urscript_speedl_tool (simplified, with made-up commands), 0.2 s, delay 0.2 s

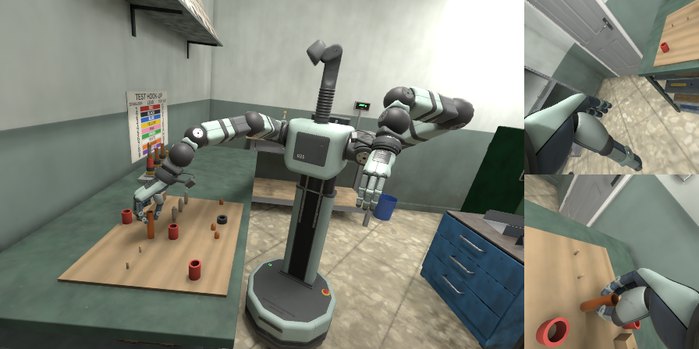R -281 377 587, 0 100 1, -82 1 -57, 12, tips 13 24 104, 21 49 106, 5 49 106, -9 35 48. L 273 214 514, 0 100 0, 50 0 86, 81, tips 13 10 103, 18 -89 104, 3 -89 105, -11 -90 102. Base. Camera 455, 4 34 94, 99 -11 0

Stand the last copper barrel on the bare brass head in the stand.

right: speedl(in_tool([-0.022, -0.006, -0.086, 0.00, 0.00, 0.00]), a=5)
right: rq_move(255)
right: set_thumb([0.001, 0.006, -0.003])
right: set_index([-0.003, -0.005, -0.003])
right: set_middle([0.000, 0.000, 0.000])
right: set_ring([0.000, 0.000, 0.000])
left: speedl(in_tool([0.000, 0.000, 0.000, 0.00, 0.00, 0.00]), a=5)
left: rq_move(0)
left: set_thumb([0.000, 0.000, 0.000])
left: set_index([0.000, 0.000, 0.000])
left: set_middle([0.000, 0.000, 0.000])
left: set_ring([0.000, 0.000, 0.000])
set_base([0.000, 0.000, 0.00])
